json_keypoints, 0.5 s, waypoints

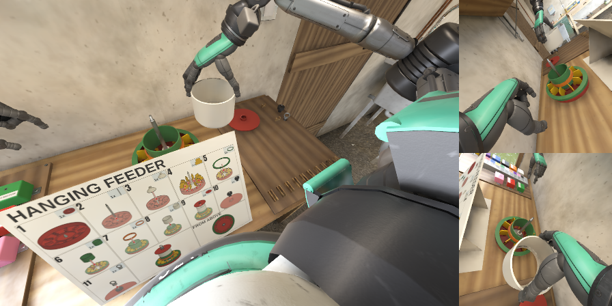R 436 -207 279, -4 -4 -100, 60 80 -6, 96, tips 15 -19 119, 21 113 120, 4 113 122, -13 109 121, -28 105 102. L 554 233 238, 7 -32 -95, -17 93 -33, 39, tips 15 -10 125, 15 -84 126, 6 -44 75, -10 -40 66, -22 -39 60. Base. Head -31 50. Camera 88 -40 519, 50 -33 -80, -52 -85 3
{"right": {"points": [440.7, -202.8, 399.1, 400.7, -253.6, 282.5, 470.7, -161.3, 276.0], "thumb": [14.6, -19.4, 119.3], "index": [21.3, 113.1, 119.8], "middle": [4.0, 113.1, 121.9], "ring": [-12.5, 109.0, 120.7], "little": [-28.2, 104.9, 101.9]}, "left": {"points": [546.4, 271.2, 351.5, 549.4, 260.2, 228.5, 559.4, 205.6, 247.7], "thumb": [14.7, -9.9, 124.7], "index": [15.1, -83.7, 125.6], "middle": [5.8, -43.7, 74.6], "ring": [-10.0, -40.1, 66.4], "little": [-21.6, -39.0, 59.9]}, "base": [0.0, 0.0, 0.000], "head": [-0.549, 0.878]}

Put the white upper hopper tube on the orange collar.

{"right": {"points": [486.3, -92.3, 443.8, 450.5, -145.5, 327.0, 513.9, -48.6, 320.9], "thumb": [11.6, -11.1, 121.4], "index": [20.2, 103.3, 123.3], "middle": [4.1, 106.8, 123.2], "ring": [-11.5, 102.2, 122.6], "little": [-28.1, 105.7, 101.6]}, "left": {"points": [546.4, 271.4, 351.5, 549.3, 260.2, 228.5, 559.3, 205.7, 247.7], "thumb": [14.8, -9.9, 124.7], "index": [15.1, -83.6, 125.6], "middle": [5.7, -43.6, 74.1], "ring": [-9.8, -40.3, 65.9], "little": [-21.5, -39.0, 59.9]}, "base": [0.1, 0.1, 0.000]}
